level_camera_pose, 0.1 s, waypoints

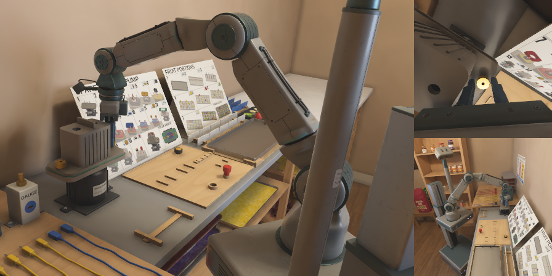R -239 410 1006, 0 100 0, -13 0 99, 32. Base. Camera 563, 3 35 93, 100 -9 0
R440602502500600500487500599032 B500500500

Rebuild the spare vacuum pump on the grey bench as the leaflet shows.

R440602502500600499441500581032
